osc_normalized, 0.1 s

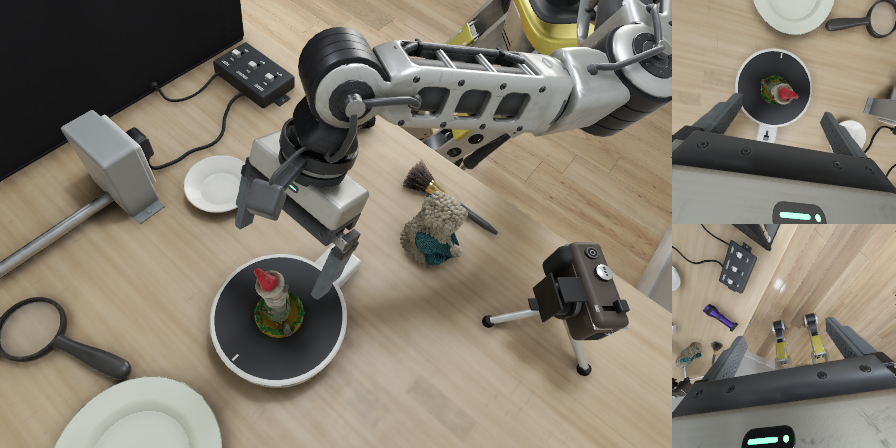R 431 13 346, 0 0 -100, 0 -100 0, 110. L 484 602 166, 25 24 -94, 70 -72 0, 110. Camera 473 828 604, -10 -51 -86, -100 6 8

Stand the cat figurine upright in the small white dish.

[0.000, 0.000, 0.000, 0.000, 0.000, 0.000, -1.00, 0.021, 0.024, -0.069, 0.000, 0.000, 0.000, -0.45]
